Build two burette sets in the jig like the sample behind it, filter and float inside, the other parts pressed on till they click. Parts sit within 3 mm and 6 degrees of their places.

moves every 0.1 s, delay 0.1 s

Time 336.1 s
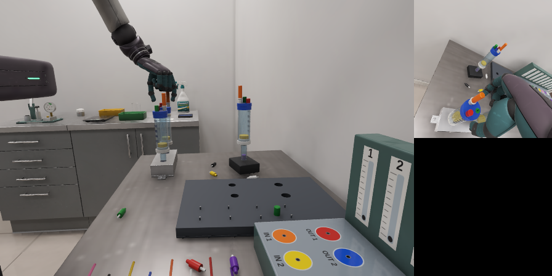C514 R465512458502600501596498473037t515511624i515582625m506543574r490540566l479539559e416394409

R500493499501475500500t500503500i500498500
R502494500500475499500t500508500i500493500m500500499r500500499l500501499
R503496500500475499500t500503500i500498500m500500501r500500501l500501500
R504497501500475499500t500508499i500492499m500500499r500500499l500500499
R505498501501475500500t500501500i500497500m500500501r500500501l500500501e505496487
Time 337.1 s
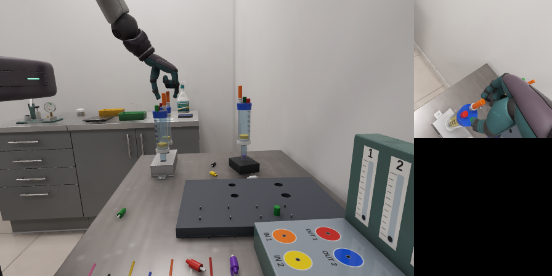C514 R468510460501600503592498538028t515517625i515576625m506543574r490540566l479539560e417388399

hold
hold
hold
hold
R505500503
R509501506
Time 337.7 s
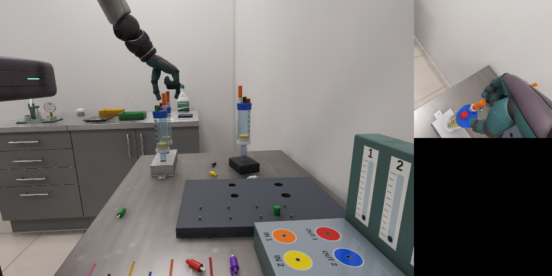C514 R469510460501600503591498541029t515516625i515577625m506543575r490540566l479539560e418388399

R510504507500499499500
R508506505
R505508502
R502509500
R500509499
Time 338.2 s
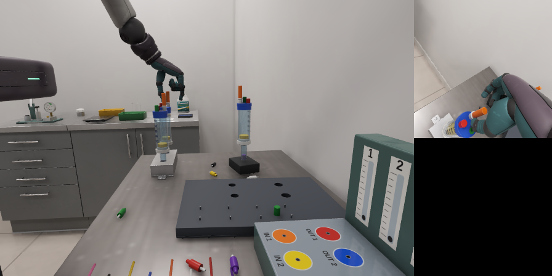C514 R473513462502600503591497542029t515516625i515577625m506543575r490540566l479539560e420390401

R499509499
R498509499
R498509499
R497506497
R497503495
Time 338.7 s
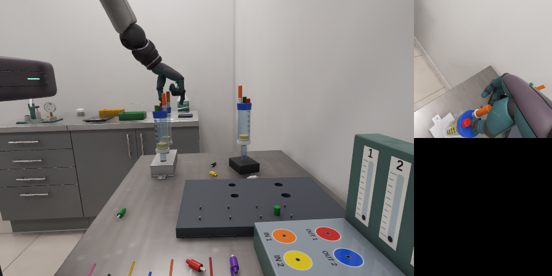C514 R473516462502600503591497542029t515516625i515577625m506543575r490540566l479539560e421392403

R497502495
hold
hold
hold
R499506499t499500499
R499509499
